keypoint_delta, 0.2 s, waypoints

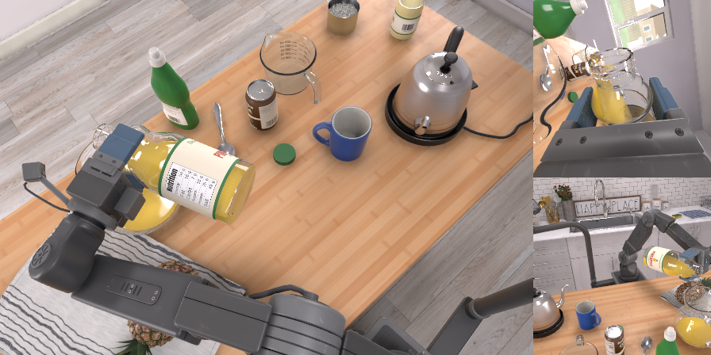R -224 481 292, 41 0 91, 10 -99 -5, 74. Camera 762, -6 89 45, 100 7 0

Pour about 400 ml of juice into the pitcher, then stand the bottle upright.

R499497500509491496491509504
